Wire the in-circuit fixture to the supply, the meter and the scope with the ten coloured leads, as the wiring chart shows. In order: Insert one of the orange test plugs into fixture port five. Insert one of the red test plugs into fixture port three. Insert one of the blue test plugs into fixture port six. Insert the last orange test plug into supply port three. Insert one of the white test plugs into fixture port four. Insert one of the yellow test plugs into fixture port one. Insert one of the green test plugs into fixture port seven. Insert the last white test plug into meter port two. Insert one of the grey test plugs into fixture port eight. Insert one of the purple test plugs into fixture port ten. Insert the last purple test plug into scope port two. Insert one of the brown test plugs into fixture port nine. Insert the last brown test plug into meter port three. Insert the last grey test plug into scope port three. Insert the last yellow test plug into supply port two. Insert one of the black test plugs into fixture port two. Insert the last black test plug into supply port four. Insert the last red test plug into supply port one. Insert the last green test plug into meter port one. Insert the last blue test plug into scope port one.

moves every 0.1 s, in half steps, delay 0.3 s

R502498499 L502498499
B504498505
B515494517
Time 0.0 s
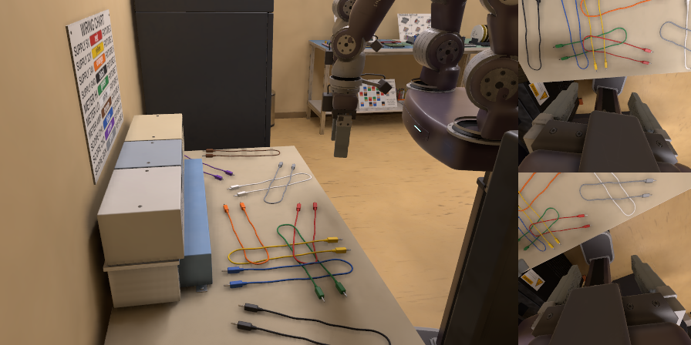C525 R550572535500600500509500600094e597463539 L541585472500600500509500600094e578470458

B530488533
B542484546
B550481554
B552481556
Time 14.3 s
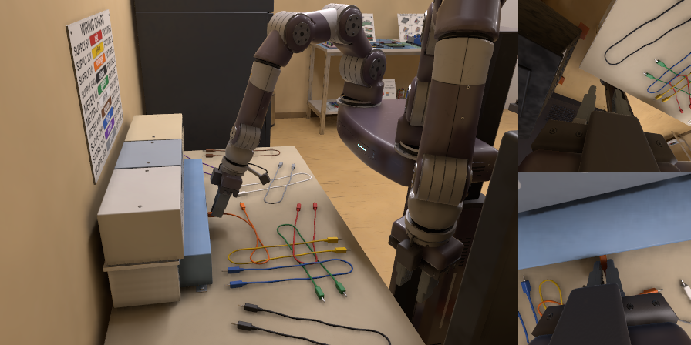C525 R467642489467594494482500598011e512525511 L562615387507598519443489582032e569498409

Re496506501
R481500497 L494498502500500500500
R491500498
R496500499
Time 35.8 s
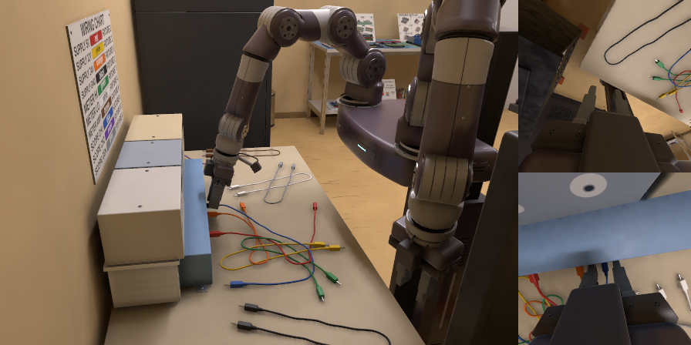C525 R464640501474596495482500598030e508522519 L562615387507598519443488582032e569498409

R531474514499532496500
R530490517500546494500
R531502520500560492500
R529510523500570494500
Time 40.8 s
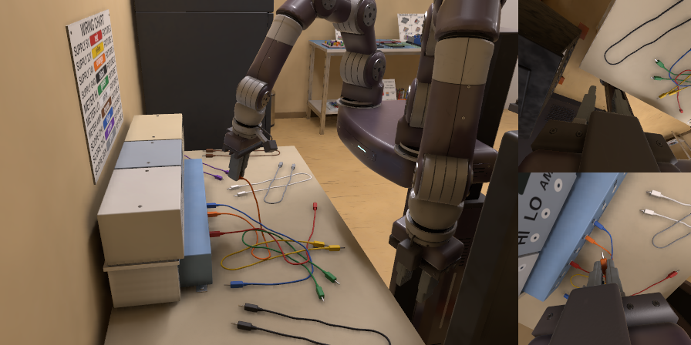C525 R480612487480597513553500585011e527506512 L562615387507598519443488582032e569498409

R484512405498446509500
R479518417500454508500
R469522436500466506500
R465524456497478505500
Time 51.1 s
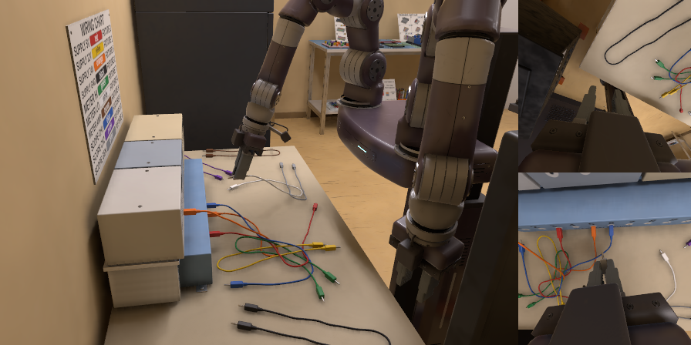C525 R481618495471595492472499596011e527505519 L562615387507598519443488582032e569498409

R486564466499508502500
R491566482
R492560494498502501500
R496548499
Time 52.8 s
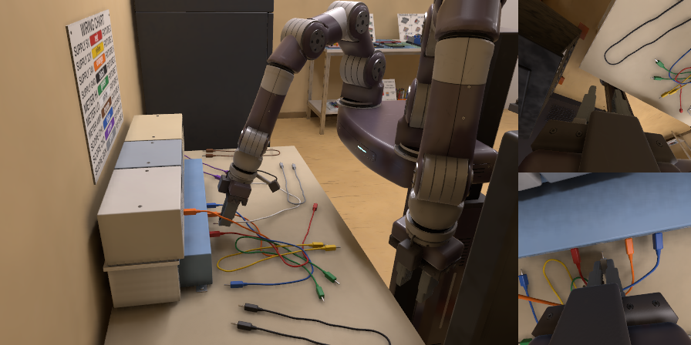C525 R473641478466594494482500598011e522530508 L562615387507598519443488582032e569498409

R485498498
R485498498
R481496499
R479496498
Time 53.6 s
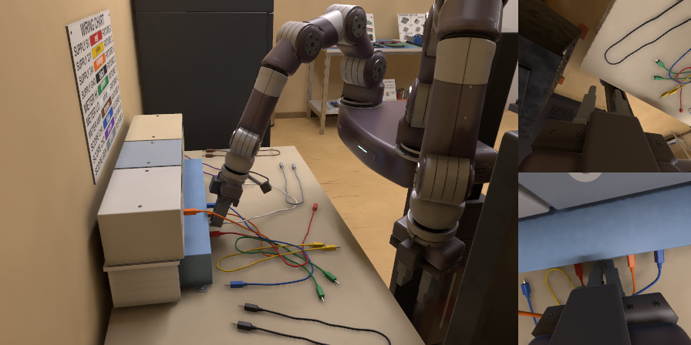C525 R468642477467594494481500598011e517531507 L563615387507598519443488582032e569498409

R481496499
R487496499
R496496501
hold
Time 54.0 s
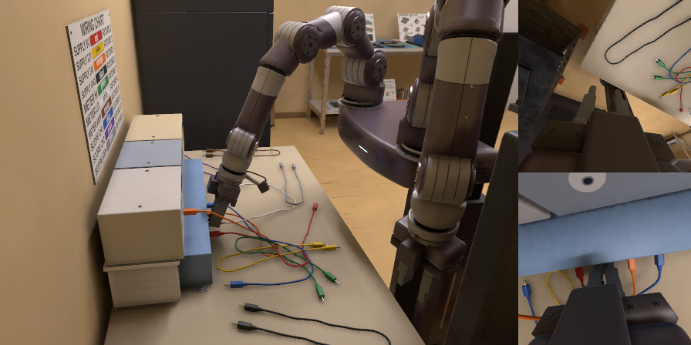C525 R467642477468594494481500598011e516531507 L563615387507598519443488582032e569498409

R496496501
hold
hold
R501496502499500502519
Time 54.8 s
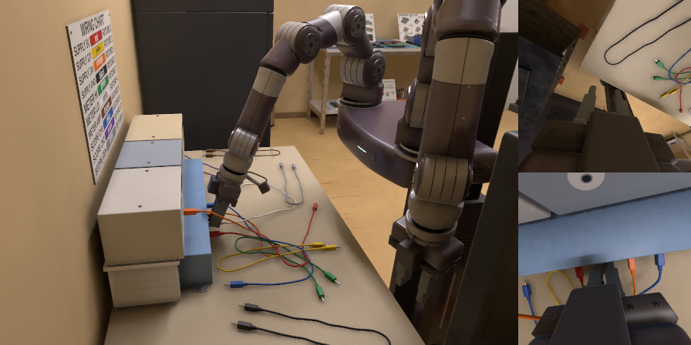C525 R467642477466594493482500598030e518531507 L562615387507598519443488582032e569498409

R502498501
hold
hold
R505490503
R509482504
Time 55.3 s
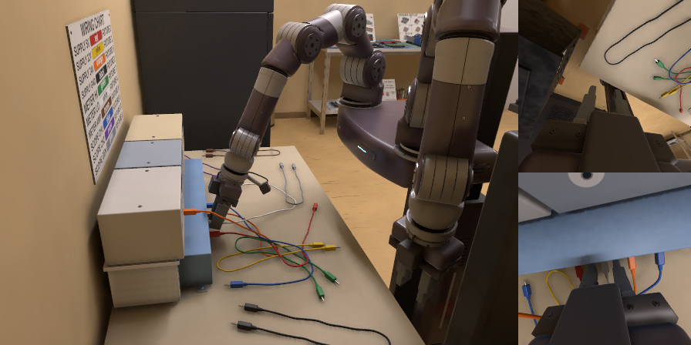C525 R467642477466594493482500598030e518532507 L562615387507598519443488582032e569498409

R516470504502498499500e508468500 Le501500502
R524458506504494499500e510456499 Le501502504
R528446504506482498500
R532440503512470497500
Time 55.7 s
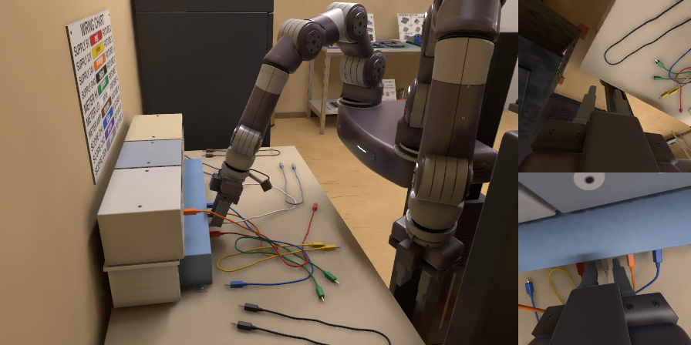C525 R469638477466594494481500598030e520528508 L562615387507598519443488582032e569498409

R535438500517456495500
R536440496521442494500
R540446495523432492500
R546452495522428490500
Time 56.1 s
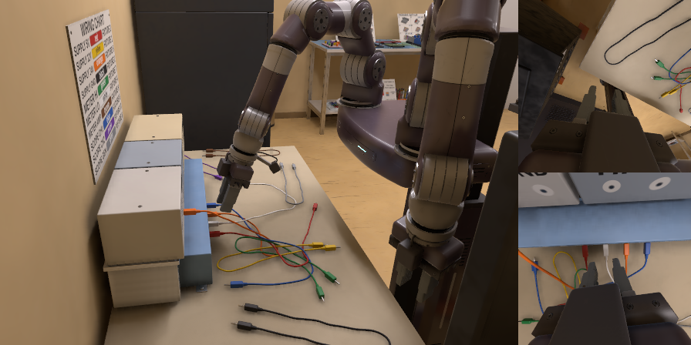C525 R475626477469595494460493592030e523515508 L562615387507598519443488582032e569498409

R556462492522428490500
R564470490520428490500
R568476489518426491500
R570482489516426491500
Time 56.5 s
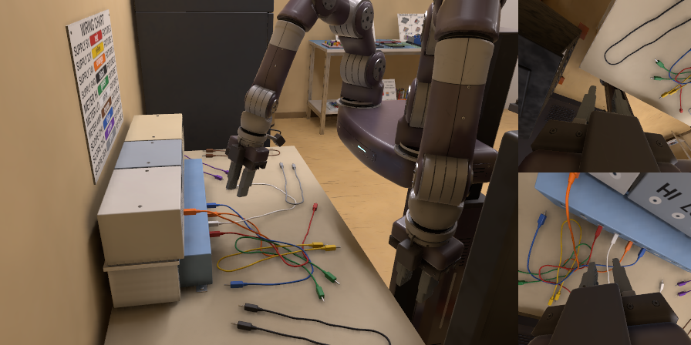C525 R483617476476597495424485563030e526506508 L562615387507598519443488582032e569498409

R570486489514428490500
R571488488513426488500
R570500489511426488500
R566510490509424487500
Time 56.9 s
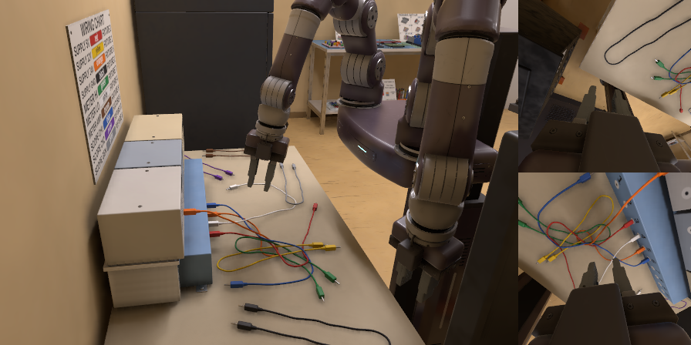C525 R499612473485599497401485506030e534499507 L562615387507598519443488582032e569498409

R564522490507424488500
R564532490505426488500
R562538491503426489500
R562538491503424487500
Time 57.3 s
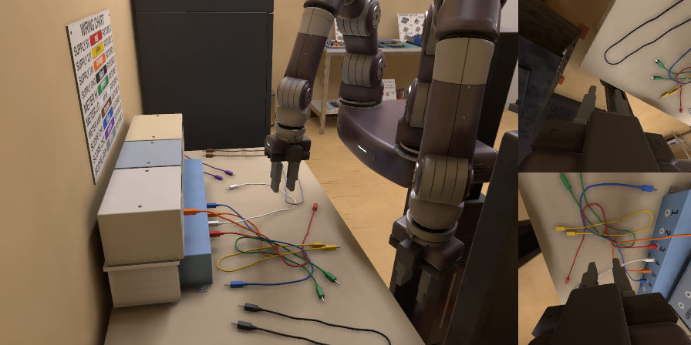C525 R512613470493600499410494457030e537498505 L562615387507598519443488582032e569498409

R562538491500426485500
R562540491498426486500
R560538491496428487500
R558540492494430487500
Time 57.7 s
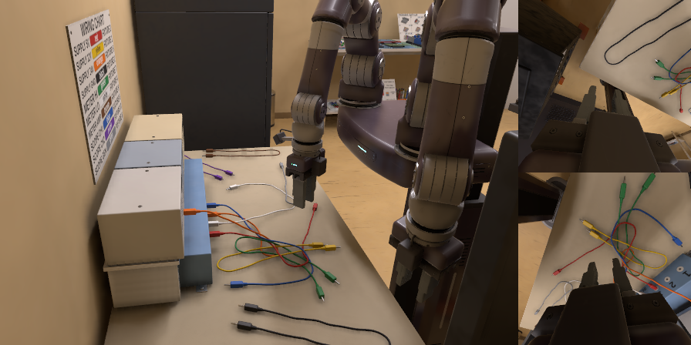C525 R526622468504600501452503412030e540504498 L562615387507598519443488582032e569498409

R552542492493438490500
R540546495493452491500
R526544497496468493500
R516540500496482495500
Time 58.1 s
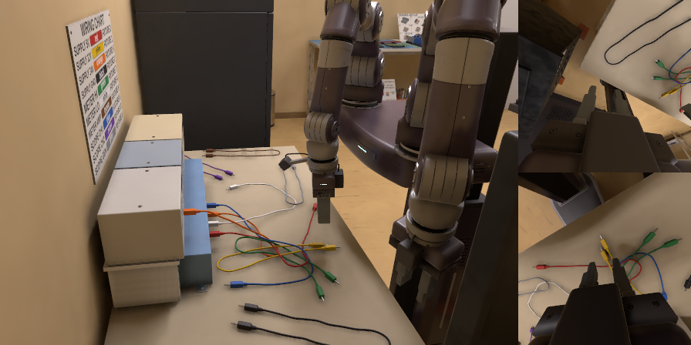C525 R537630466511599502496503400030e543509493 L562615387507598519443488582032e569498409

R506530500
R502520501
R501510502
hold
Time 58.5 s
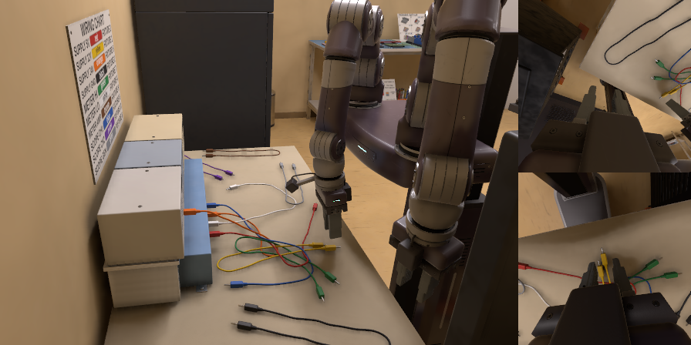C525 R542640465515599503517500401030e543518488 L562615387507598519443488582032e569498409

hold
hold
hold
R507504504500498500488
R514510506
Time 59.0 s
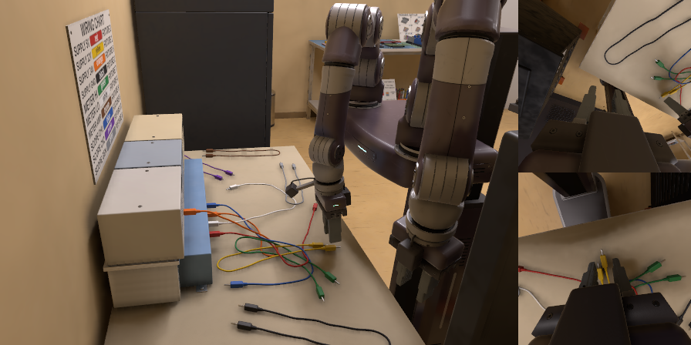C525 R542641465515599502517500401030e543520488 L562615387507598519443488582032e569498409

R516518506500498500500
R516522506500496500500
R510520506
R503516503500500500500
R501514502
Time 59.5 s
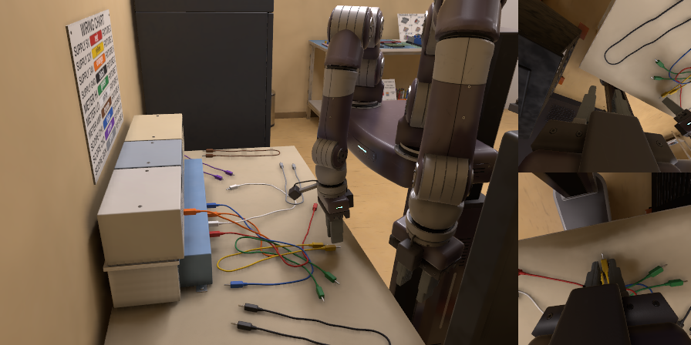C525 R545644465515599503518500402018e545523486 L562615387507598519443488582032e569498409

R501512502
R501510502
R501506502
R502506501
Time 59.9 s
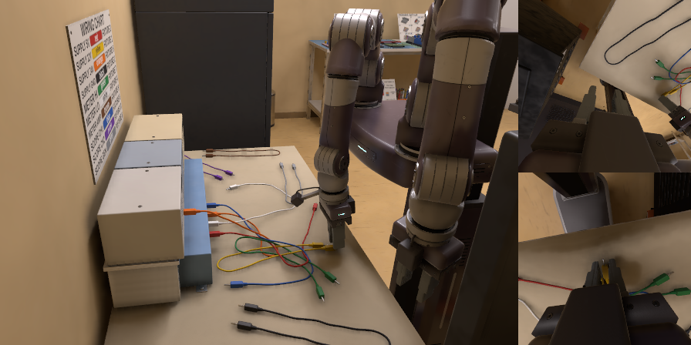C525 R545648466515599503519500402018e544526485 L562615387507598519443488582032e569498409

R502506501
R501502502
hold
R501498502500500500482
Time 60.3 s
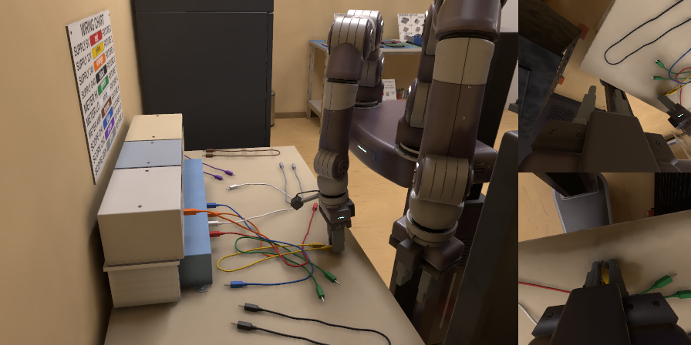C525 R545650465515599503519500402018e544527484 L562615387507598519443488582032e569498409

hold
hold
hold
hold
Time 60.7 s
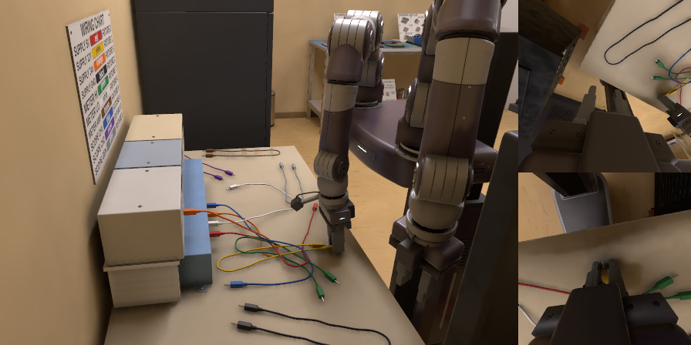C525 R545650465515599503519500402011e544527484 L562615387507598519443488582032e569498409

hold
R500494500
R501490496500504500500
R504486484500512500500
R507486473500520500500
R508492462500524500500
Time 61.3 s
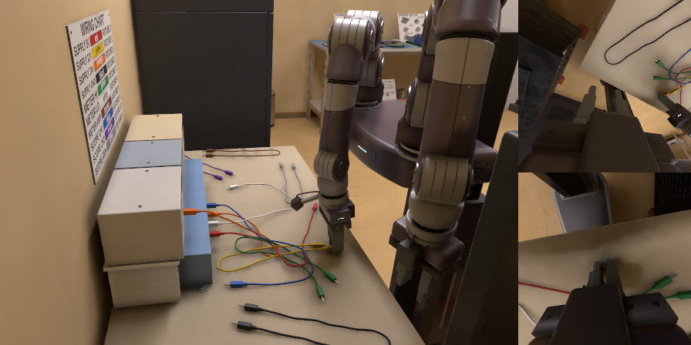C525 R545649465515599503518501402011e544527484 L562615387507598519443488582032e569498409

R508498460500526500500
R506504469498520501500
R503508482498512501500
R502508493
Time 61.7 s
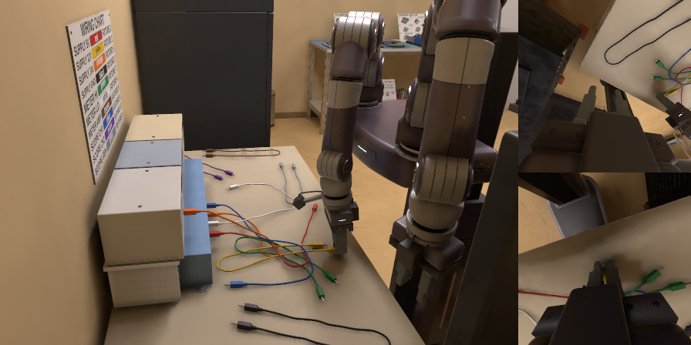C525 R547648457515599501501501400011e546527482 L562615387507598519443488582032e569498409

R501506498498502501510
R500502500500502500509
R501500502
hold
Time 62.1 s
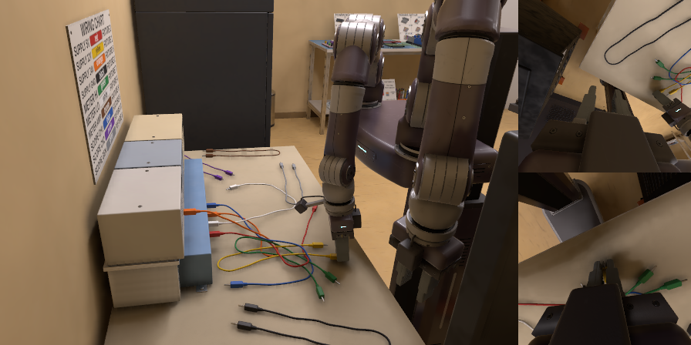C525 R547649454515599500495500400021e547529481 L562615387507598519443488582032e569498409

R501498502
R501488502
R499478502499500498506
R491470505499500488500
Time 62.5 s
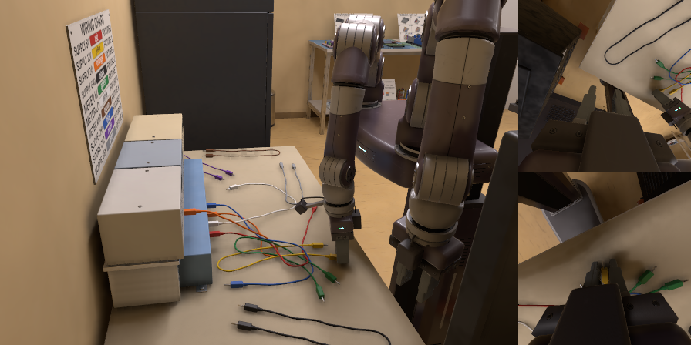C525 R547650454515599500494501400020e547529481 L562615387507598519443488582032e569498409

R482464503498500480504
R478468504498500480500
R482476503497500482500
R490488503
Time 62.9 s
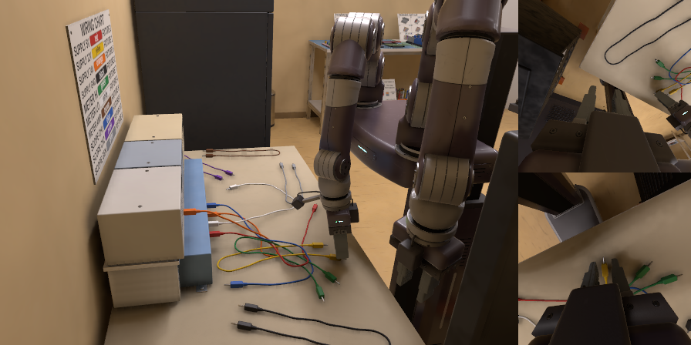C525 R545644455523597499494501400030e543525484 L562615387507598519443488582032e569498409

R499496502499500496500
hold
hold
hold
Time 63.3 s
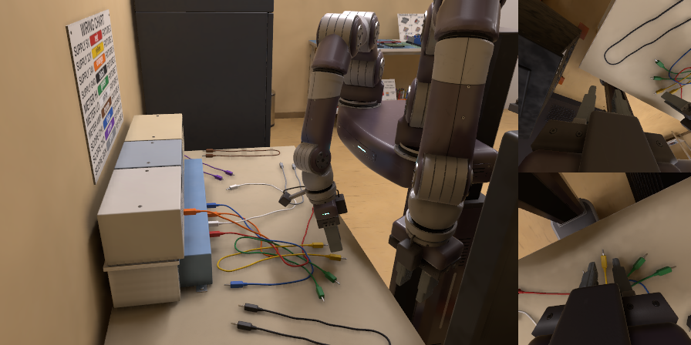C525 R542641455531595498494500400030e538525486 L562615387507598519443488582032e569498409

R500516506502508508500
R500530508504516515500
R502532506501512512500
R503524503499504504500
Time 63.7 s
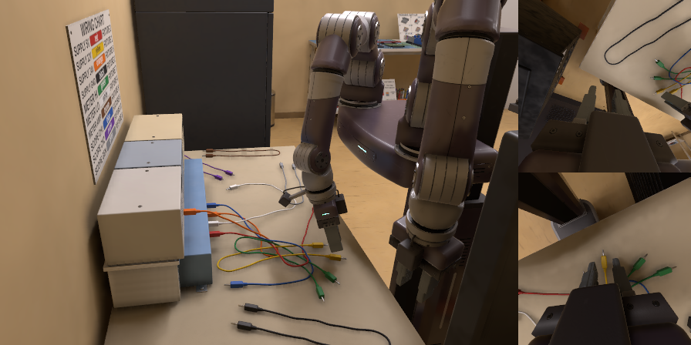C525 R542642455529596498492500400030e539525486 L562615387507598519443488582032e569498409

R501518502
R501514502
R501510502
R501506502
